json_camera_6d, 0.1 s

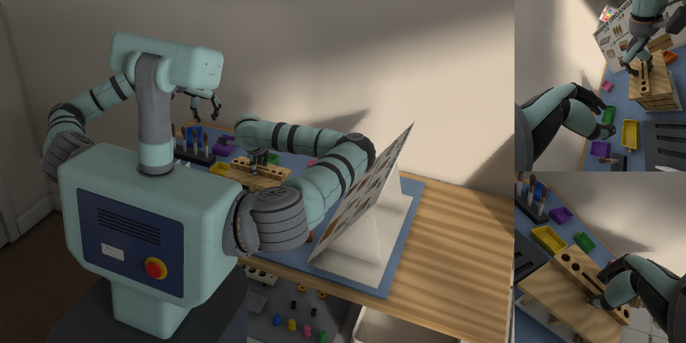R 1 -9 1506, -5 81 58, 42 -51 75, 22, tips 12 22 104, 17 56 105, 3 56 105. L -146 -156 1520, 7 80 59, -96 21 -18, 30, tips 12 -18 105, 18 -60 106, 3 -60 106. Base. Camera 1799, 2 -82 -58
{"right": {"position": [0.001, -0.009, 1.506], "rotation": [-0.906, -0.284, 0.315, 0.421, -0.510, 0.750], "gripper": 0.022, "thumb": [0.012, 0.022, 0.104], "index": [0.017, 0.056, 0.105], "middle": [0.003, 0.056, 0.105]}, "left": {"position": [-0.146, -0.156, 1.520], "rotation": [0.265, 0.559, -0.785, -0.962, 0.210, -0.176], "gripper": 0.030, "thumb": [0.012, -0.018, 0.105], "index": [0.018, -0.060, 0.106], "middle": [0.003, -0.060, 0.106]}, "base": [0.000, 0.000, 0.000]}

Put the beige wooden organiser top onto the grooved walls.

{"right": {"position": [0.001, -0.008, 1.506], "rotation": [-0.906, -0.284, 0.315, 0.421, -0.510, 0.750], "gripper": 0.023, "thumb": [0.012, 0.021, 0.104], "index": [0.017, 0.057, 0.105], "middle": [0.003, 0.058, 0.105]}, "left": {"position": [-0.146, -0.156, 1.521], "rotation": [0.265, 0.560, -0.785, -0.962, 0.209, -0.176], "gripper": 0.017, "thumb": [0.012, -0.026, 0.105], "index": [0.018, -0.055, 0.106], "middle": [0.003, -0.054, 0.106]}, "base": [0.000, 0.000, 0.000]}
